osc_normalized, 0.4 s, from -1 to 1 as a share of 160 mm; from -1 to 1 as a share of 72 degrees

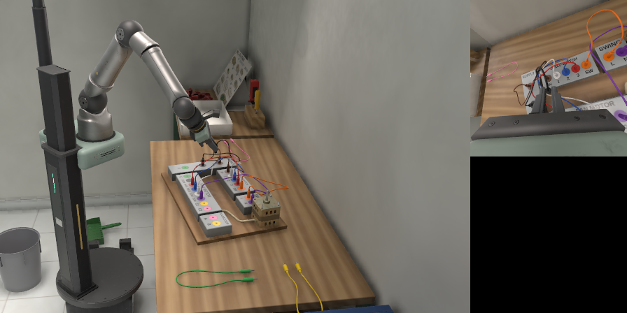R 184 -555 1046, 58 -16 -80, -61 -73 -30, 11. Base. Camera -1079 -1639 1805, 71 55 -43, 63 -77 5

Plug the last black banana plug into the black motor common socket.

[-0.417, 0.253, -0.249, -0.215, 0.050, 0.106, 0.99, 0.000, 0.000, 0.000]
